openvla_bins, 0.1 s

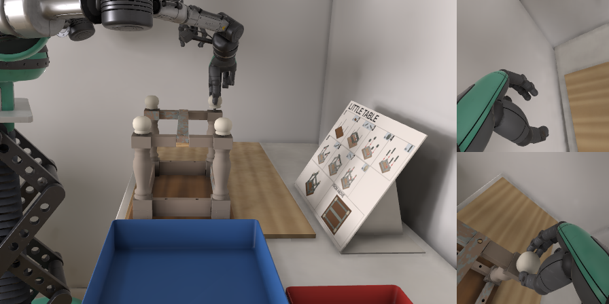R -37 -152 1248, -5 96 28, -10 -28 95, 32, tips 17 23 124, 22 71 126, 4 69 125, -9 40 66, -21 39 60. L -133 -399 1622, -4 96 27, -90 8 -43, 53, tips 15 -12 125, 24 -80 126, 6 -81 126, -10 -40 66, -22 -39 60. Base. Camera 459, 4 -96 -27

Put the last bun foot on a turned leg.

128 130 129 128 128 128 47 128 128 128 128 128 128 128 128 128 128 128 128 128 128 128 128 128 128 128 128 128 142 128 128 128 128 128 128 128 128 128 128 128 128 128 128 128 128 128 128
